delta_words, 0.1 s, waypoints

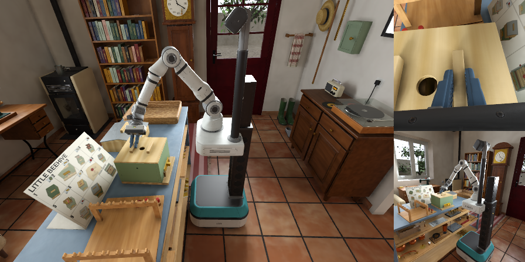R -386 637 831, -6 62 -78, -100 0 7, 16. Base. Camera 1647, -2 55 84, 100 4 0

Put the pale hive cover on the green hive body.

R up 1 tipaway 0 open 19 B500500500
